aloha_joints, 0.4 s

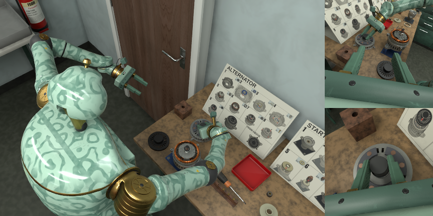R joints 61 12 -86 40 -65 41 -88, 588 -19 61, 26 71 -65, 94 -33 1, 33. L joints 117 76 -148 114 -165 -34 68, 411 238 271, 35 -86 -37, -93 -37 -1, 54. Torso joints 462. Base. Camera -71 -521 1283, 38 47 -80, 76 -65 -3
[2.047, 1.321, -2.577, 1.984, -2.872, -0.592, 1.193, 0.49, 1.058, 0.207, -1.506, 0.701, -1.129, 0.716, -1.535, 0.30, 0.462, 0.000, 0.000, 0.000]

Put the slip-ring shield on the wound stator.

[2.048, 1.321, -2.577, 1.985, -2.872, -0.592, 1.193, 0.49, 1.071, 0.221, -1.517, 0.729, -1.136, 0.719, -1.515, 0.21, 0.462, 0.000, 0.000, 0.000]
